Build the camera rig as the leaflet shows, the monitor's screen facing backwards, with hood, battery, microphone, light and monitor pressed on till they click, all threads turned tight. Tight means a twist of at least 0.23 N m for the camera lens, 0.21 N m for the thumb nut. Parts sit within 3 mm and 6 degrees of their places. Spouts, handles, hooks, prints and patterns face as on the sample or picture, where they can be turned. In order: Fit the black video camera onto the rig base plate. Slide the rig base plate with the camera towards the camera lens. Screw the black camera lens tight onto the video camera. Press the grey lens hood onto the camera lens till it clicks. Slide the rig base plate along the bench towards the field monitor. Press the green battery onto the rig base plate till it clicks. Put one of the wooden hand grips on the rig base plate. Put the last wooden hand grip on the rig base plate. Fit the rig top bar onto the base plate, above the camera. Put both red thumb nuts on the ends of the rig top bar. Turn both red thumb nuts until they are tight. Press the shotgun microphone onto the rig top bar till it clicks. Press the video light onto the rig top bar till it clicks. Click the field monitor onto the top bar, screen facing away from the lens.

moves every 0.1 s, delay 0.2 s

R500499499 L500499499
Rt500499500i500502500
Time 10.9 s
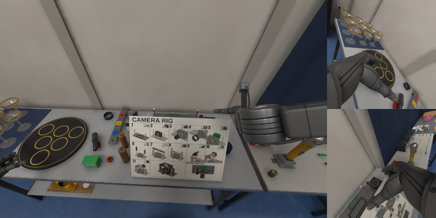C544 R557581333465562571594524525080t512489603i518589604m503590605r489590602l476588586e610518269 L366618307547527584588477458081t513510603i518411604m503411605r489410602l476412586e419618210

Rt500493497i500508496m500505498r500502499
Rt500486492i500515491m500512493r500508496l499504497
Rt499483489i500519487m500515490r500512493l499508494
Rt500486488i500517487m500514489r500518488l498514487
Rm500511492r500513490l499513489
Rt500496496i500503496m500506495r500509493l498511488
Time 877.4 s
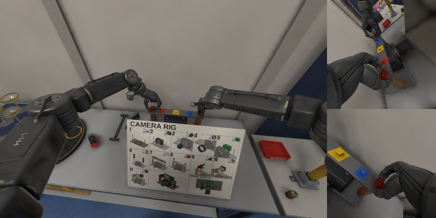C544 R548621369500600499493501600029t511520604i520561605m506562605r492533550l482533545e598554292 L486621377499600500403499475032t514483605i520438605m505438605r492467553l482467547e423565312

R501498500501443501500t501497500i500501500r500500502l500500502 L501498497501448498500
R501498501502443502500t501502500i500498500m500497500r500500505l501500505 L502499497500448498500
R501498501501442502500t501504500i500496500m500495500 L501499498500448498500
R500499500501443502500m500495500l500500503 L501499499501447499500t500497500i500502500m500503500e513490506
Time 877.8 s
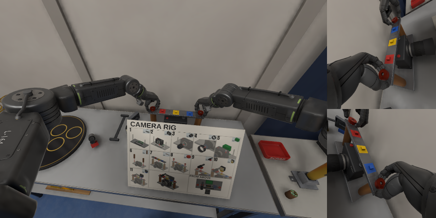C544 R548621369502600498444502583031t512518604i520561605m506562605r492533551l482533546e600558290 L486621377498600500426499432033t513483605i520438605m505438605r492467555l482467549e418557311

R499498498501451502500t500504500i500496500m500495500l500500501 L501498500501447499500t500495500i500505500m500505500
R498499497501464503500t500503500i500501500m500495500 L501498500502448499500t500495500m500505500e525498510
R498499496501484502500i500498499m500499499 L501497500502456500500t500495500i500505500m500499500
R499500496501504501500t501510497i500495499m500496498r500501498l500500498 L501497498502468500500t499496500i500499500
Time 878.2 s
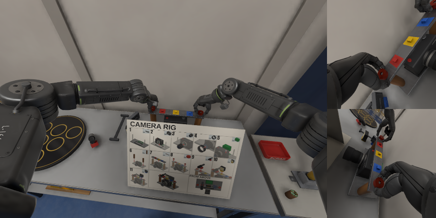C544 R549621370501600499408501539024t512521604i520559605m505557606r492533555l482533550e593565294 L487621376499600499474499403027t513480605i520441605m505440606r492467556l482467550e422554312

R500500497500527499500t502517495i499492499m500493497r500500497e517490491 L501498498501487500500t500498499i499501499m500502499
R500500498500544499500t503517495i499493499l501500498 L500500498500505500500t500493498i499504499m500507499r500499498l501500499
R499500498500553499500t504517495i499491498m499490497r500500498l501500498 L499501498500526500500r500500497l501500498
R497499497501557500500r500500498 L499500498500541500500t501491497i499505499m500506498e480499494
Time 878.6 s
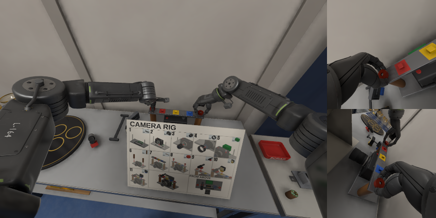C544 R548621369500600499410500544021t511523604i520558605m506557605r492534553l482533548e596563292 L487621376500600500505500400023t513477604i520442605m505440605r492467556l482467550e425554314

R496499497502558501500r500500498l500500498 L498500497500552500500t501490497i499505499m500506498r500500498l500500498
R496499497502559501500m500493497r500500498l500500498 L498500498500558500500t500489497i499506499m500508498r500500498l500500498
R496499498502560501500e487485509 L498500499500560499500t500488496i499507498m500509497r500500498
R496498499503559501500t505516495r500500498l500500498e480494514 L498500500501560499500t501486496i499509498m500510497r499500498l500500498
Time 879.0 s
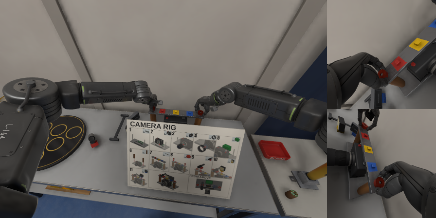C544 R549622369501600498460502592019t510524604i520558605m505555605r492533550l483533546e599554290 L487621376498600499455498411020t513475603i520443605m505441605r492466552l482467547e419554312

R497498500503551500500e479499514 L498499500501560498500i499508498r499500498
R497498500503540500500t505512497i498492498m500494498 L498499500501560497500r500500498l500499498
R497498500502526500500t502505499i499497499m500498499l500500501 L499499499500552497500r500499498
R498498500t500499500i500501500m500501500r500500501 L500499499500541497500t499488497i499506499m500507498
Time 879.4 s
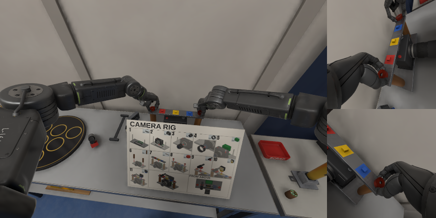C544 R548622369500600499516501599020t510524604i520557605m505556605r492533549l482533544e594552294 L486621377497600500410497455020t514476604i520444605m505442605r492467550l482467545e420561312

R498498500501500500500i501502500m500501500 L500499499500527497500t499495499i500502500m500502500r500500501
R499497500501488500500t501499500i500502500m500502500 Lt499500500i500499500m500499500l500501501
R500498499500471500500t501499500i500503500m500502500 L501499499500501499500t500501500i500498500m500498500
R501499499500457500500t501497500i500504500m500504500 L501499499500488500500t499501500i500498500m500498500
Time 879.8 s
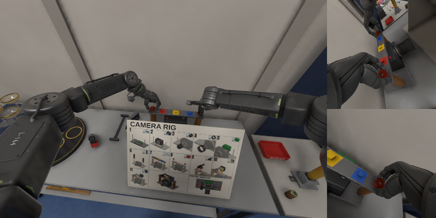C544 R548622369500600500525500597024t509522604i521559605m505557605r492533549l482533545e593553295 L486621377500600500401500489021t514477604i520444605m505442605r492466549l482466544e426566313

R501499498500447500500i500502500 L501499499500471501500t499502500i500498500m500497500
R501499499500443501500m500502500e513501493 L500498499500458501500t499503500i500497500m500497500e476479494
R501498500501442501500t501498500r500500502l500500501 L500498499501448500500m500499500
R501497501502442501500t503501500i499499500m501499500r499500505l500500505 L500498498501444499500t500502500
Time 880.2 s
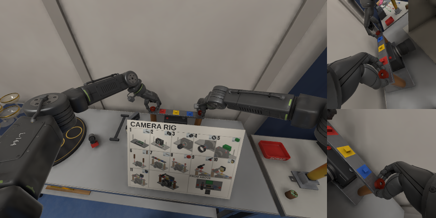C544 R548622369501600498480502598030t510519604i520562605m505561605r492533550l482533545e599553291 L486621377499600500404499473026t514479604i520441605m505439605r492466550l482467545e422563312

R501497501502441502500t503505500i500495500m501495500r499500506 L501499496501442498500t500502500i500499500r500500502l500500501
R501498500501440502500t502504500i500495500 L502499496501441498500t499499500i500501500m500501500r500500506l500500505
R499498499501446503500t501504500i500495500m500495500 L502498498501440498500t499495500i500505500m500505500e518485507
R498499497501457503500t500499500i499499500m500499500 L502498500502439498500t499495500
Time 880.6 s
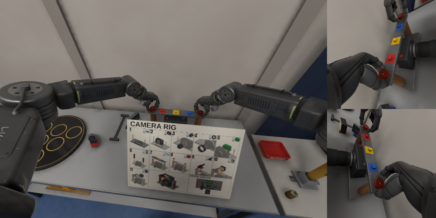C544 R549621370502600498426503567026t512521604i520560605m505559605r491533555l482533550e598560292 L486621377498600499436498423030t514481604i520439605m505439605r492467551l482467546e419552312

R498499497501476503500t500507499i499496499m500497499r500501499l500500499 L501497501502446499500t500496500i500501500m500501500
R499500496501497501500t501514496i499494498m500495497r500500497l500500498 L500497500502457499500t500496500i500499500
R499500497501520500500l501500498e514492492 L500498499502477500500t500499500i500502500m500503499
R499500497500539499500t501511497m500496499r500500498l501500498 L500499498501497500500t501492498i499507499m500507498r500500498l501500499
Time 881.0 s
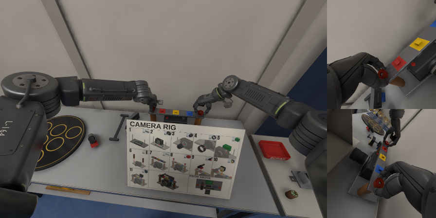C544 R548621369499600500405500531022t513522604i520557605m505556605r491534555l482533549e592565294 L487621376500600499498499400025t512477605i520441606m505439606r492466556l482467550e425551314

R499499498500551499500r500500498l501501498 L500500498500519500500t502488496i499509498m500509497l501500498
R498499498501556500500t502511497m499495499r500500498 L499500498500537500500t502488496r500500497
R497499497501557501500t503513497i499493499m499494498r500500498l500500498 L499500497500549500500t502486496i499509497m500509497l500500498e479497492
R497499497501557502500t503515496m500493498r500500498l500500498e497477503 L498500498500555500500t501486496i498509498m500510497r500500498l500500498
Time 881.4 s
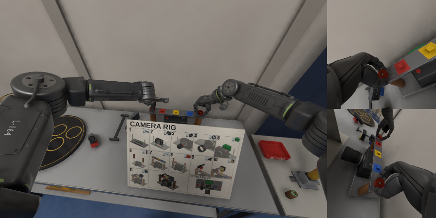C544 R549621369502600499425502566021t512523604i520557605m506557605r492533552l482534547e599557291 L487621376500600500495500400022t513476604i520443606m505441605r492467554l482467549e424551314

R497499498502557502500r500500498 L498499498500557499500t500486496i498509498r500500498
R497499499502558501500t503516495i499491498m500492497r500500498l500500498 L498499499501558499500r500500498l501500498
R497499500502554500500m500491497r500501498 L498498500501558498500r500500498
R497499500502545500500e478501514 L498498501501560498500t500486495r500500498l500500498
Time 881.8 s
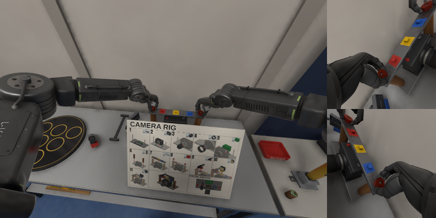C544 R548622369500600498476502597020t511524604i520558605m505557605r492533550l482534545e598552291 L486622376498600498440497420019t514474604i520445605m505441605r492467552l482467546e419552312

R498499500502533500500t502509498i499495499m500495499 L499498500501556497500
R499499500501520500500t501501500i499500500m500499500r500499501l500500501 L499498500501547496500r500499498l500500498
Rt501500500i500502500m500501500 L500498499500534496500t499491498i500504499m500505499r500500499l500500499
R499499500t502499500i500503500m500502500 L500498500500521497500t500499500i500501500m500501500r500500501l500500501
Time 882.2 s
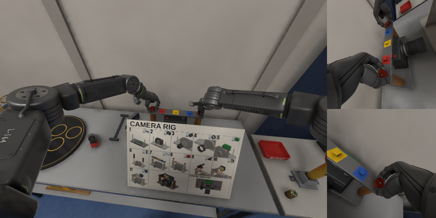C544 R548620369500600501523500597021t510523604i520557605m505557605r492534548l482534544e593551295 L486620376497600500405497469019t515475604i520445605m506442605r492467549l482467544e423562313

Rt502499500i500503500m500503500 Lt500501500i500499500m500499500
Rt502499500i500503500m500503500 Lt499501500i500498500m500498500
Rt502498500m500503500 Lt499501500i500497500m500497500
R500499499500501500500i500502500 Lt499502500i500497500m500497500
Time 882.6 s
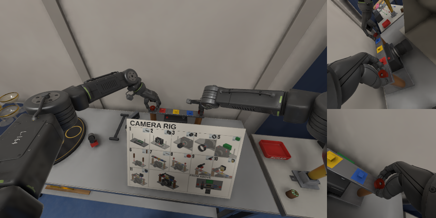C544 R548620370500600501528500596028t510520604i520560605m505560606r492533549l482534545e592550295 L486620377500600500400500492023t516478604i520444606m506441606r492467550l482467545e427564314

Lt498505500i500495500m500497500r500500502l500500501
Rt500499500r500500501l500500501 Lt498505500m500499500r500500503l500500503
Rt500499500r500500502
R500499498500497500500t501499500r500501504l500500501 L500499498501497500500r500499503l500500503
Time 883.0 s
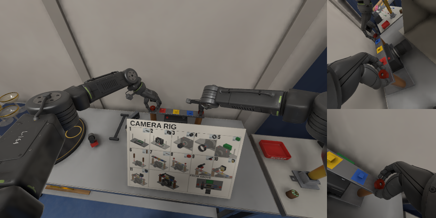C544 R548620369500600500529500596031t512518604i520562605m505562606r492533549l482534545e592550295 L486620377501600500400501493030t514481604i520439606m506438606r492467551l482467546e427564314

R501499499500490500500t501499500l500500501 L500499499500490500500r500500502
R501499499500478500500r500500502l500500501 L500499500500478501500t499500500
R502499498500462500500r500500502l500500501 L501499500500462501500r499500501l500500501
R502499498499451500500l500500501e518500488 L501498499501451501500e479472495
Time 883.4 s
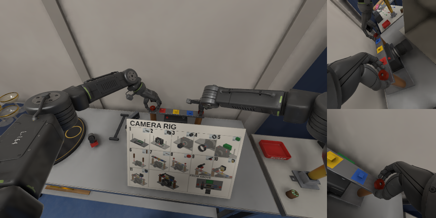C544 R548620369500600500520500598032t512517604i520562605m505562606r492534553l481534546e594550294 L486620377500600500401500483033t513483604i520438606m506438606r492466555l482467549e425564313

R502499498500444500500l501500501 L502498497501445500500r500500501
R502498499501442500500r500500501l501499503 L502498496501443498500
R501498501501442501500l500500501 L501499497500442497500
R501498502501442501500t500503500i500496500m500495500l500500502 L502499498501442497500t500496500i500505500m500505500
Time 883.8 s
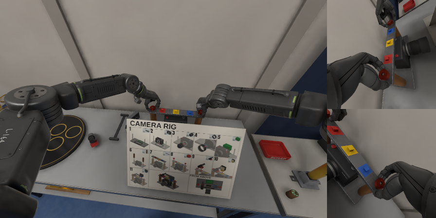C544 R548620369501600498472502596032t512517604i520562605m505562606r492534555l482533547e599551291 L486620377497600500420498440033t513483604i520438606m506438606r492466555l482467550e419553312

R500498501501441502500t500504500i500495500m500494500l500500501 L501498500501440498500t500495500i500506500m500506500e521489507
R499498499502442503500t500504500i500495500m500494500 L501497501502442499500t500495500i500506500m500506500
R499498497502451503500t500504500i500499500m500494500 L500497501502451500500t500496500i500501500m500501499
R498498496501465503500t500503500m500499499 L500498499502466500500t500499500i500502500m500503499
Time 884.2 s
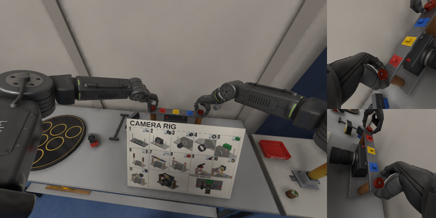C544 R549620370502600498421503561026t513520604i520559606m505557606r492534555l482533550e597561292 L487620376499600498471498404026t513480604i520442606m506440606r492466556l482467550e424548313

R499499496501487502500t500503500m500500499 L500499498501487500500t501492498i499505499m499505498r500500499
R499500496500508500500t501504499i500496499m500495498e505496497 L500500497501508500500t501486496i499508498m499508497r500500497l501500498e498501501
R500500497500530499500t501510497i499493498m500491497r500500498l500500498e518486490 L500500497500530500500t501488497
R499499497500546498500t502516495i499490498m500488496l501500498 L499500497500545500500t501488497i499507498m500508498
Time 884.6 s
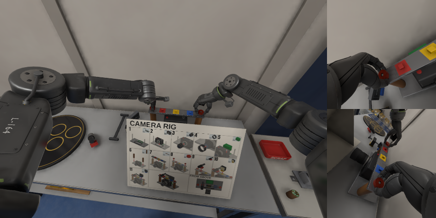C544 R549620369499600500405499532024t512522604i520559606m505557606r492534555l482533550e593564293 L487620377500600500505500400022t513478604i520444606m505443605r492466555l482467550e427548314

R499499497501554499500t503516495r500500497 L499500497500554500500r500500498l500500498
R499499497501557500500l501501498 L499499497500557500500t501486496i499508497m500509497r500500498
R498499496502557501500r500500498e500468500 L499499498501558499500t501485495i499510497m500511496r500500498l500500498
R498499497502557502500r500500498l500500498e494480504 L498499499501558499500r500500498l500499498
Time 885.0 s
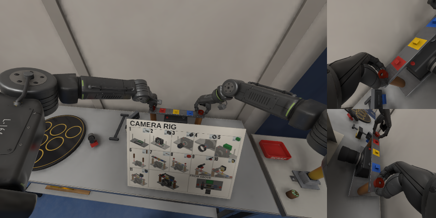C544 R549620369502600499430502571020t512523604i520557605m506555605r492534553l483533548e599555290 L487620376499600499459499409020t513476604i520445605m505442605r492467552l482467547e421548312

R497499497503559501500r500500498l500500498 L498499500501559498500r500500498
R497498498503558501500 L499499499501558498500t501484495r500500498l500499498
R497498499503550500500r500500498l500500498 L499499499500550497500
R497498500503538500500t503511497i499494498m499492497 L499499498500539497500t499487497i498506499m500507498r500499499
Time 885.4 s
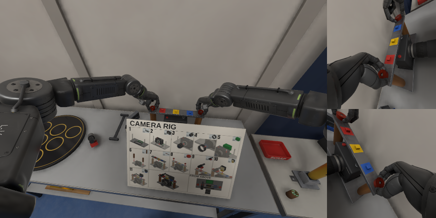C544 R549620369501600498485502599020t512524604i520557605m506555605r492533550l482534545e597550292 L486620377497600500413497450020t514477604i521446605m505444605r492467550l482466545e420558312

R498498500502525500500t501504499i500498499m500497499r500501500l500500501 L500499498500525497500t500496499i499502499m500502499r500500501l500500501
R498498500501513500500t501500500i500501500m500501500r500500501l500500501 L500498499t500501500i500499500m500499500
R499498499501499500500t501500500i500502500m500502500 L500498499500499499500t500501500i501499500m500498500
R499497499501486500500t501499500i500503501m500502500e505497497 L500498499500487500500t500501500i501498500m500498500e494493500
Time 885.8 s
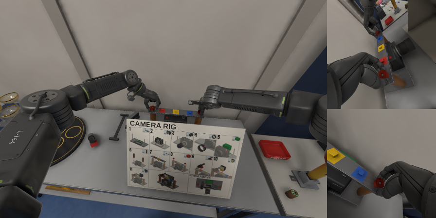C544 R548620369500600500525500597021t511522604i520557605m505555605r492534549l482534545e593551295 L486620377500600501401500489021t514478604i520445605m505444605r492466549l482466544e426564313

R500498499500469500500t501499500i500503500m500503500 L500498499500469501500t499502500i500498500m500498500
R500498499500455500500t501497500i500504500m501504500 L500499499500455501500t499504500i500496500m500497500
R501499498500447500500m501504500 L501499498500447500500t500503500
R502499498500444501500m500503500r500500501l500500501 L501498497501445499500m500498500
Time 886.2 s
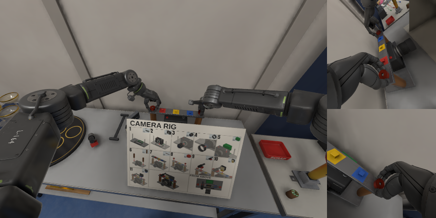C544 R548620369500600499508501600027t511520604i520560605m505559606r492533550l482534545e596550293 L486620377499600500404499472026t514480604i521442605m505441605r492467550l482466545e422559312

R502499499501444501500r500500503l500499502 L501499497500444498500i500498500e503466500
R501498501502443502500t501501500i500499500m499498499r500500505l500499505 L502498497501443498500t498498500i499502500m500501500r500500505l500502505
R501498502502442502500t501504500i500495500m500494499 L502498499501442498500t498495500i499506500m500505500r499500506
R500498501501440502500 L502498500502440498500
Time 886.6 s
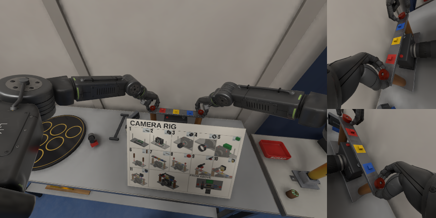C544 R549620369501600498450503587032t512518604i520563605m506562606r492533552l482533546e600554291 L486620377498600499437498422031t514483604i521439605m505439605r492467550l482466545e420548312

R499498498501446503500t500503500i500495500m500495500 L501498501503446499500t500495500i499501500m500499500
R498498496501456503500t500503501i499500500m500501501 L500498500502457500500t500496500m500499500
R498499495502476502500m500501500e484507510 L499498499502477500500t500499499i500502499m500502499
R499500496501497501500t500504500 L500499498501497500500t501493498i499507498m500506498r500499499l501499499
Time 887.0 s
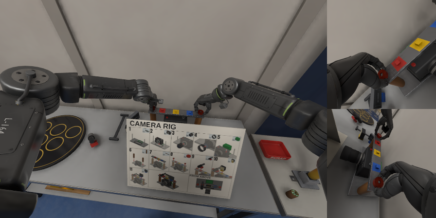C544 R549620369500600499407501538024t512522604i520559606m505557605r492533555l482533550e594564293 L487620376500600499498499400025t512478605i520442606m505439606r491467556l482468550e427547314

R499500498501520500500t501504499i500496499m500496499 L500500498500520500500t502486496i499510498m500509498r500500497l501500498e491498497
R499500498500539499500t502509497i500493499m500493498r500501498l501501498 L500500498500539500500t502487497i499509498m500507498l501500498
R499500498500551499500t502508498i500494499r500500497 L500500497500551500500r500500498l501500498
R498499497501556500500t502510497 L499500497500556499500t503487497r500500498l501500498
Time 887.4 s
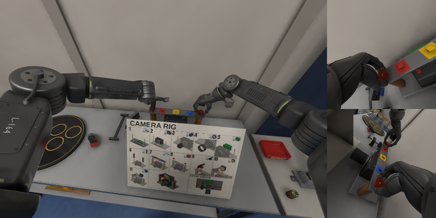C544 R549620369501600500412501547022t512523605i520558605m506557605r492534555l482533550e596562292 L487620377499600499488499401022t512477604i520444605m505442605r491467553l482467548e425547313

R498499497501557501500t502512497i499494499m499494498r500500498l500500498 L499499498500557499500t503485496i499510498m500507498r500500498
R498499497501557502500t503514496m499493498r500500498l500500498e496475503 L499499499501557499500t503484495i498511497m500509497r500500498l500500498
R497499498502558502500t503516495i499492498m499492497r500500498 L499499500501558499500i498512497r500500498l500500498
R498498499502559501500t504517494m500491497r500500498l500500498 L499499500501560498500t504484495r500500498
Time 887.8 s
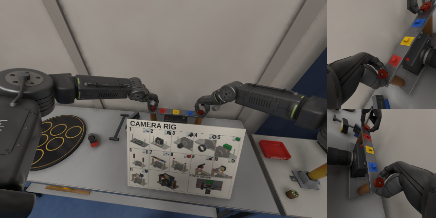C544 R549620369502600499448502586021t512523604i520558605m505557605r492534552l482533547e599551291 L487620376498600499439498421021t511476604i521443606m505441605r492467552l483467546e420550312

R498498500503555500500t504516495i499491498r499500498 L499499499500555497500r500499498l500499498
R498498501502545500500r499500498l500500498 L500499498500545496500
R498498501502532500500t502508498i499495499m500496499r500500499l500500499 L500499497500532497500t500491498i499506499m500503499r500500499l500500499
R499498500501519500500t500501500i500501500m500501500r501500501l500500501 L500499498500519498500t499500500i500499500m500499500r500501501l500501501
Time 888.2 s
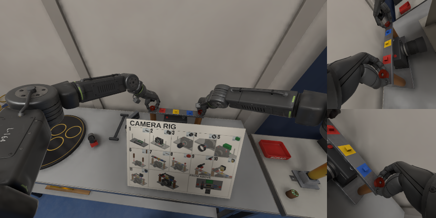C544 R548620369500600499512501599020t512524604i520557605m505556605r492533549l482534545e595550294 L486620377499600500403499476021t514477604i521444606m505443605r492466549l482466544e423562313

Rt500501500i500503500m500502500 L501499498500510499500t499501500
Rt501501500i500503500m500503500 Lt500501500i500498500m500498500
Rt502500499i500503500m500503500 Lt500501500i500498500m500498500
Rt502499499i500503500m500503500 Lt500502500i500497500m500497500
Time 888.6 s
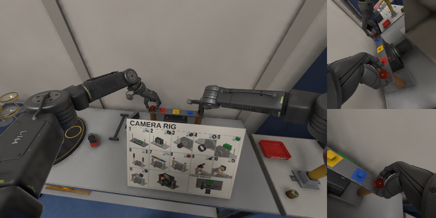C544 R548620369500600501528500596025t510521605i520559605m505558605r493533550l482534546e593551295 L486620377501600500400500492025t514480605i521443606m505441605r492467550l482467545e427564314

Rt502498499m500503500 Lt500503500i500496500
Lm500499500
Rt501499500i500501500 Li500497500r500500501l501500501
R500499499500497500500e498496501 L499498498501496500500r500500502
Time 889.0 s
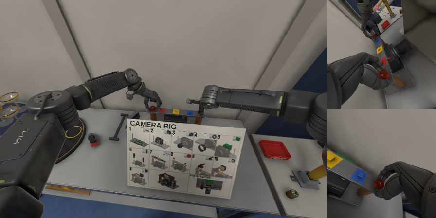C544 R548620369500600500528500596030t511519604i520562605m505561605r493533550l482534546e593551295 L487620377501600500400501493031t513482605i521439606m505439605r492467550l482467545e427564314

R500498499500489500500e502497499 L499498498501489500500t499501499i499500499m500499500r500499504l500499503
R500498499500476500500t500499501r499500502l500500501 L499498499500476501500t499501500l500500503e485487497
R500499498500461500500 L500499499500461501500r500499503l500500503
R501499498500451500500l500500501 L500499499500450501500r500500502
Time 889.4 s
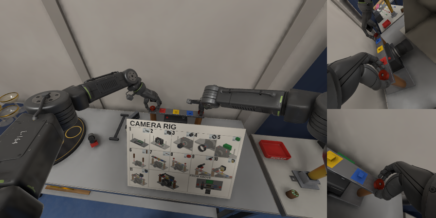C544 R548620369500600500522500597031t512518604i520562605m505562605r493533550l482534546e594550294 L486620377500600500401500486033t513483604i520438605m505438605r492467553l482467547e424563313

R502499498500446500500r500500502l500500501 L501499497501446499500l500500502
R502499499500444501500t501499500l500500501 L502498496501445498500
R502498501501443501500r500500502l500500501 L502498496500444498500e508471502
R501498501501442502500t501504500i500496500m500496500r500500502l501499503 L502498498500442498500t500495500i500503501m500503501e514483504
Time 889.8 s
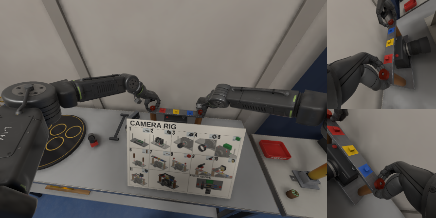C544 R548620369501600498471502596032t512517605i520562605m505562605r492533553l482534547e599550291 L486620377497600500421498439034t513484605i520438605m505438605r492466555l482467550e419551312

R500498501502441502500t500505500i500495500m500495500 L501498500501440498500t500494500i500504501m500504501
R499498499501442503500t500505500i500495500m500495500 L501498501503442499500i500505500m501500500
R498498498501451503500t500505500i500499500m500495500 L500497501503451499500t500495500i500507500e525500508
R498499496501466503500t500504500m500501500 L500498500502466500500t500495500i500502500
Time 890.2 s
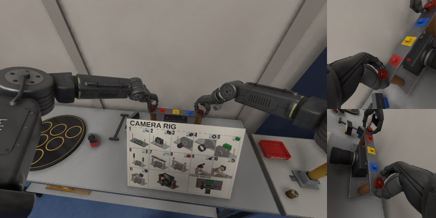C544 R549620370502600499421502561026t513520605i520559606m505558605r492533555l482533550e597560292 L486620376499600498472498404027t513479605i520441606m505439606r492466555l482467550e424547313

R499499496501487501500t500504499i499496499m500498499 L500498499501487500500m500499500
R499500497501508500500t501511497i499493499m500494498r500501498l500500498 L500500498501508500500t501495498i499504498m499503499
R499500498501530499500t502517495i499491498m500490497r500500497e518488491 L499500498500530500500t502489496i499508497m499507498r500500498l501500498
R499500498500546499500t502517495i499491498 L499500498500545500500i499509498
